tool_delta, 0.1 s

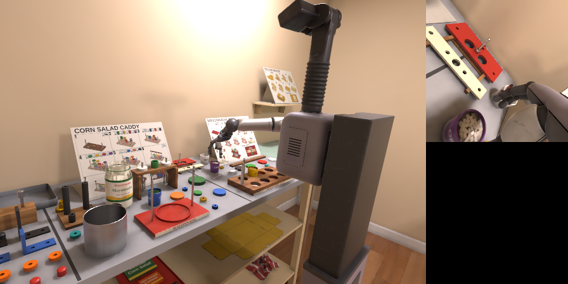R 36 367 1262, 1 100 -1, -69 1 73, 68, tips 13 -2 104, 20 80 105, 6 79 105, -9 34 55. Base. Camera 1317, 1 23 97, 100 -6 0

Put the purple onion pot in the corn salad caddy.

R499500505499500500501t500500500i500500500m500500500r500500500
